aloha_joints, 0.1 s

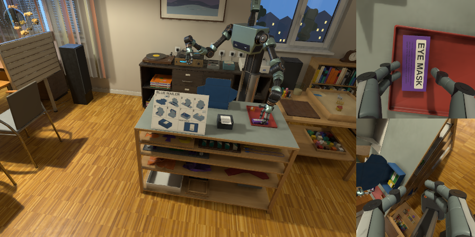R joints 38 12 88 44 -111 107, 602 -197 1096, 17 49 -85, 0 -87 -50, 38, tips 0 -28 145, 12 27 146, -12 27 147. L joints 14 50 43 61 -70 17, 415 650 835, 14 -10 -98, -56 -83 0, 62, tips 0 40 145, 12 -39 146, -12 -39 146. Torso joints 821. Base. Camera 1779 1536 1754, -44 -72 -54, -86 50 3
[0.247, 0.867, 0.756, 1.060, -1.221, 0.304, 0.49, 0.000, 0.040, 0.145, 0.012, -0.039, 0.146, -0.012, -0.039, 0.146, 0.655, 0.210, 1.528, 0.761, -1.935, 1.869, 0.30, 0.000, -0.028, 0.145, 0.012, 0.027, 0.146, -0.012, 0.027, 0.147, 0.821, 0.000, 0.000, 0.000]

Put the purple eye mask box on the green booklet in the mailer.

[0.276, 0.847, 0.703, 1.039, -1.201, 0.273, 0.50, 0.000, 0.041, 0.145, 0.012, -0.040, 0.146, -0.012, -0.039, 0.146, 0.654, 0.210, 1.530, 0.762, -1.936, 1.869, 0.30, 0.000, -0.028, 0.145, 0.012, 0.026, 0.146, -0.012, 0.027, 0.147, 0.821, 0.000, 0.000, 0.000]
